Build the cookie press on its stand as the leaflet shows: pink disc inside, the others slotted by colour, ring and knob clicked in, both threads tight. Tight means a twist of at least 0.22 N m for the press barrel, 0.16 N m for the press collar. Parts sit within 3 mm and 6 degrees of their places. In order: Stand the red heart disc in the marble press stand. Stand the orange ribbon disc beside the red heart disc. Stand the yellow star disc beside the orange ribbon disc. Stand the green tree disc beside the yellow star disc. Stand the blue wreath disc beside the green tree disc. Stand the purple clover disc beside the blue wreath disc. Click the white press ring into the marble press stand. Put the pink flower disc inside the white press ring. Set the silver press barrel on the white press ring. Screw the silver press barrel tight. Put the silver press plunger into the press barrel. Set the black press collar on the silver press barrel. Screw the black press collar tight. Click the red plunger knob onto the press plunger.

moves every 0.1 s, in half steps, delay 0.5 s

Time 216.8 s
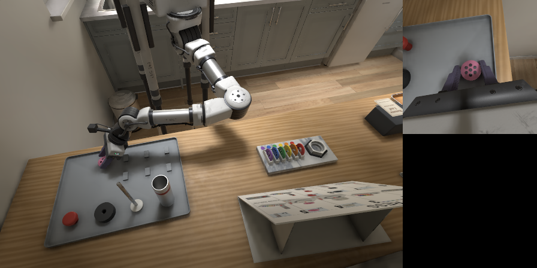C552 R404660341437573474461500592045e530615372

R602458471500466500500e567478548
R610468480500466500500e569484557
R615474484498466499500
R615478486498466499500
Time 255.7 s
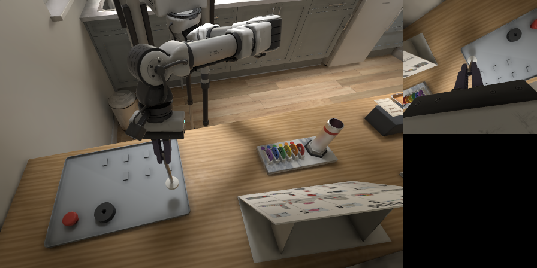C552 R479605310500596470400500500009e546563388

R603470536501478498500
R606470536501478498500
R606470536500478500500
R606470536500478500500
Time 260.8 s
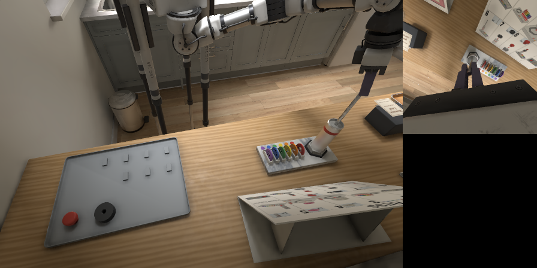C552 R613591352523596482440500420009e570564442

R500540500
R500524500
R500512500
hold
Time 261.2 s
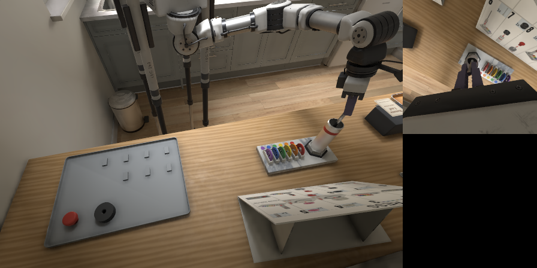C552 R613610352523596482440500420009e573574446

hold
hold
R500498500500500500521
hold
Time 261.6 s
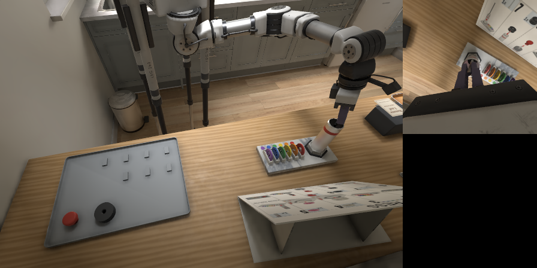C552 R613618352523596482440500420009e574579448

hold
hold
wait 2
R496490502
R491470505
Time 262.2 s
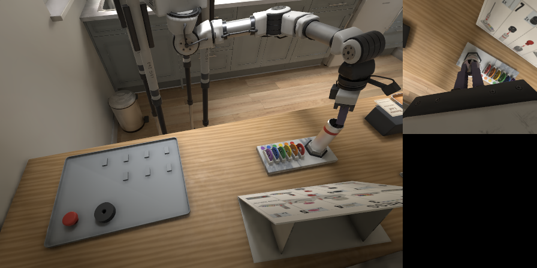C552 R613618352523596482440500420018e574579448

R473452504
R446444499502502501500
R418456489503502503503
R399480478503504503500
R391500469505504504506
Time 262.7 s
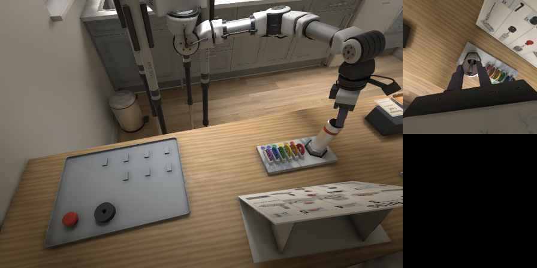C552 R613618352523596482440500420030e574578448

R388510466505504504500
R388512466505504504504e499502463
R388514466503506505500e499504457
R389516465503506505505
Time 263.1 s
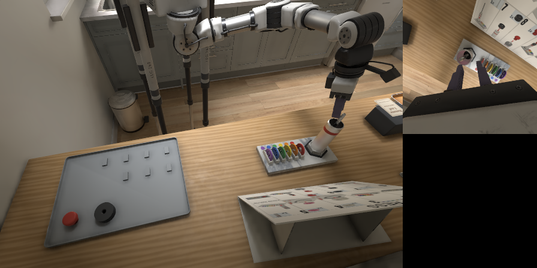C552 R603608351522596483439500420030e573573448

R389518465505504504500
R389518465503504503504
R389520465502506504500
R389520465503506505505
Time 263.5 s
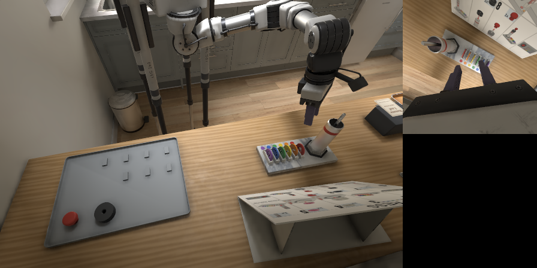C552 R580609345520597485437501422040e572571443

R389522465505504504500
R389522465505504504505
R389522465503504505500
R390522463503506505504e469510422
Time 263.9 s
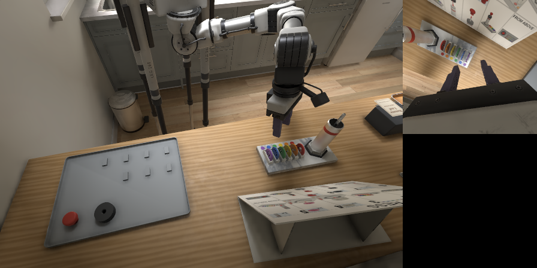C552 R556612338517598487434501424049e571570432

R390522463e464512421
R390524463502504504505
R390524463502504504500
R390526466505506504504
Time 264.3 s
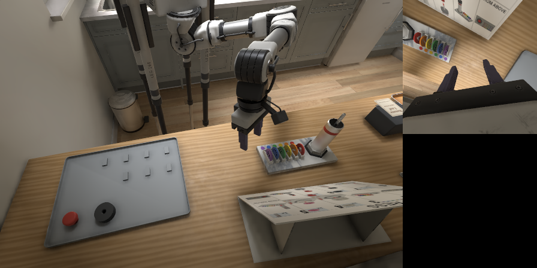C552 R533617330514598489432502427059e566569417

R390526466505506504500
R392526465502504504500
R390526463502504504500
R392526465502506504503
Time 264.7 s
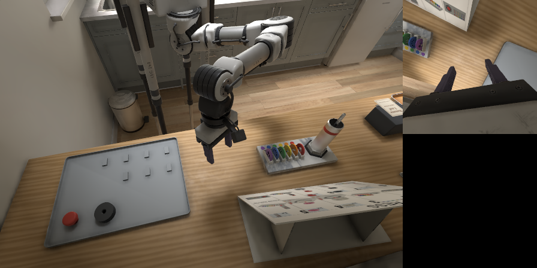C552 R510621323511599491430501429068e559571401

R392528465502506504500
R392530465502504504500
R390530463505504504500
R392532465505504504500e410532449
